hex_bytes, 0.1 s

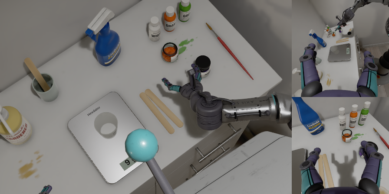R 61 1086 469, -35 51 78, 92 1 40, 73, tips 0 -43 96, 8 41 97, -8 41 97. L -185 893 103, 58 39 71, 57 43 -70, 83, tips 0 50 96, 8 -49 97, -8 -49 97. Camera 1211, -2 94 35, 100 2 0

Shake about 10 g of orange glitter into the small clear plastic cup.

7E07EF89C7387BC8781BD800800800800800800800800800800800800800800800000800800800800800800800800800
